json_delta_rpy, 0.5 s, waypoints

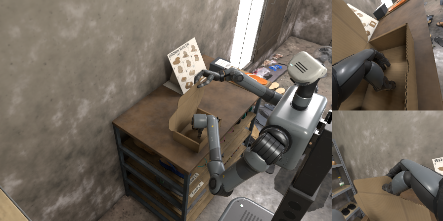R 573 -101 281, 18 90 -39, 90 0 43, 1, tips 17 36 124, 24 55 126, 6 52 124, -13 52 121. L 492 -20 18, 0 0 -100, -55 84 0, 47, tips 16 -13 123, 26 -77 124, 6 -77 124, -15 -78 121. Base. Camera -35 1011 1249, 44 -59 -68, -80 -59 0

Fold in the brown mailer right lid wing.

{"right": {"position": {"x": -16.8, "y": 0.7, "z": -18.7}, "rotation": {"roll": 0.0, "pitch": -32.8, "yaw": 0.7}, "grip": 0.00, "thumb": {"thumb_x": 2.7, "thumb_y": 26.9, "thumb_z": -12.8}, "index": {"index_x": -1.8, "index_y": -22.3, "index_z": -10.9}, "middle": {"middle_x": 0.0, "middle_y": -7.3, "middle_z": -4.1}, "ring": {"ring_x": 0.0, "ring_y": -4.6, "ring_z": 0.0}}, "left": {"position": {"x": -0.6, "y": 2.3, "z": -16.8}, "rotation": {"roll": 0.1, "pitch": 0.2, "yaw": -0.2}, "grip": 0.33, "thumb": {"thumb_x": 1.0, "thumb_y": -5.9, "thumb_z": 0.0}, "index": {"index_x": 0.0, "index_y": 1.2, "index_z": 0.4}, "middle": {"middle_x": 0.0, "middle_y": -0.2, "middle_z": 0.1}, "ring": {"ring_x": 0.1, "ring_y": -0.2, "ring_z": 0.0}}}
